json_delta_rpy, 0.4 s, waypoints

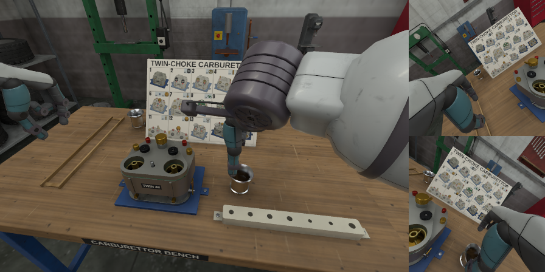R 745 -157 975, 4 2 -100, 100 1 4, 57, tips 21 5 153, 22 110 155, 9 55 93. L 702 279 1043, 1 0 -100, -100 3 -1, 23, tips 22 -28 153, 22 -89 155, 9 -54 92. Camera 385 -147 1284, 80 14 -59, 16 -99 -1

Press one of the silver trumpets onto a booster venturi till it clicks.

{"right": {"position": {"x": -2.0, "y": -25.4, "z": -35.9}, "rotation": {"roll": -0.6, "pitch": 0.3, "yaw": -10.0}, "thumb": {"thumb_x": -0.1, "thumb_y": 0.4, "thumb_z": -0.1}, "index": {"index_x": -0.1, "index_y": -0.6, "index_z": 0.0}, "middle": {"middle_x": 0.0, "middle_y": 0.0, "middle_z": 0.1}}, "left": {"position": {"x": 0.1, "y": 0.4, "z": 0.1}, "rotation": {"roll": 0.1, "pitch": 0.0, "yaw": 0.0}, "thumb": {"thumb_x": 0.2, "thumb_y": 0.3, "thumb_z": 0.0}, "index": {"index_x": 0.0, "index_y": 0.2, "index_z": 0.0}, "middle": {"middle_x": 0.0, "middle_y": 0.0, "middle_z": 0.1}}}
